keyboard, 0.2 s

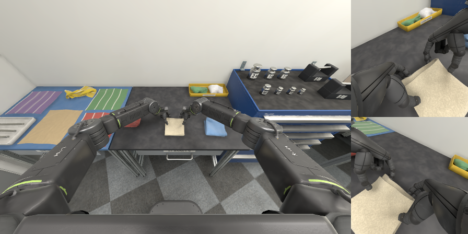R 46 609 475, -32 89 -32, -19 27 94, 43, tips 13 11 105, 20 67 105, 5 67 105, -8 34 55, -18 33 49. L -49 611 474, 33 89 -32, -18 -27 -94, 43, tips 13 -11 104, 20 -67 105, 5 -67 105, -8 -34 53, -18 -33 49. Base. Head 0 50. Camera 1448, 0 77 64, 100 0 0

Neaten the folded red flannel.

R> d1 r1 w5 x1 index -1 -1 0 L> w6 x1 ring 0 0 1
